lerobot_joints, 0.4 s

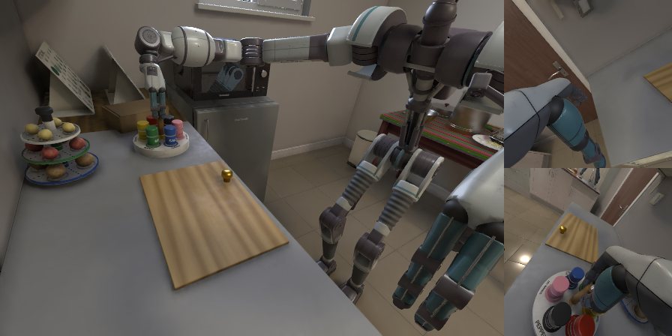R joints 83 66 -49 67 109 -84 -73, 721 -593 961, -1 0 -100, 37 93 -1, 16, tips 21 37 153, 30 74 155, 6 74 155. L joints 82 60 -42 115 56 -86 42, 721 318 1079, 0 0 -100, -100 0 0, 119, tips 22 14 152, 30 -130 154, 6 -130 154. Torso joints 454. Base. Camera 1030 312 1311, -56 -63 -53, -78 61 10
{"right_j1.pos": 83.0, "right_j2.pos": 66.3, "right_j3.pos": -49.0, "right_j4.pos": 67.1, "right_j5.pos": 109.5, "right_j6.pos": -83.9, "right_j7.pos": -73.3, "right_grip.pos": 14, "right_thumb_x.pos": 20.9, "right_thumb_y.pos": 37.0, "right_thumb_z.pos": 153.3, "right_index_x.pos": 30.0, "right_index_y.pos": 73.9, "right_index_z.pos": 155.0, "right_middle_x.pos": 5.8, "right_middle_y.pos": 73.8, "right_middle_z.pos": 155.0, "left_j1.pos": 82.1, "left_j2.pos": 59.9, "left_j3.pos": -42.0, "left_j4.pos": 115.2, "left_j5.pos": 56.2, "left_j6.pos": -86.0, "left_j7.pos": 42.4, "left_grip.pos": 100, "left_thumb_x.pos": 21.6, "left_thumb_y.pos": 13.5, "left_thumb_z.pos": 151.9, "left_index_x.pos": 29.9, "left_index_y.pos": -129.7, "left_index_z.pos": 153.6, "left_middle_x.pos": 5.8, "left_middle_y.pos": -130.2, "left_middle_z.pos": 154.5, "t1.pos": 454.1, "forward.pos": 0.0, "left.pos": 0.0, "turn_left.pos": 0.0}

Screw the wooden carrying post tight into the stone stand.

{"right_j1.pos": 77.1, "right_j2.pos": 75.1, "right_j3.pos": -50.3, "right_j4.pos": 81.6, "right_j5.pos": 103.4, "right_j6.pos": -60.6, "right_j7.pos": -39.6, "right_grip.pos": 0, "right_thumb_x.pos": 23.9, "right_thumb_y.pos": 63.2, "right_thumb_z.pos": 145.0, "right_index_x.pos": 29.1, "right_index_y.pos": 59.7, "right_index_z.pos": 148.9, "right_middle_x.pos": 6.2, "right_middle_y.pos": 65.6, "right_middle_z.pos": 150.7, "left_j1.pos": 81.9, "left_j2.pos": 59.8, "left_j3.pos": -42.2, "left_j4.pos": 115.1, "left_j5.pos": 56.0, "left_j6.pos": -85.9, "left_j7.pos": 42.4, "left_grip.pos": 100, "left_thumb_x.pos": 21.6, "left_thumb_y.pos": 13.5, "left_thumb_z.pos": 151.9, "left_index_x.pos": 29.9, "left_index_y.pos": -129.7, "left_index_z.pos": 153.6, "left_middle_x.pos": 5.8, "left_middle_y.pos": -130.2, "left_middle_z.pos": 154.5, "t1.pos": 455.5, "forward.pos": 0.0, "left.pos": 0.0, "turn_left.pos": 0.0}
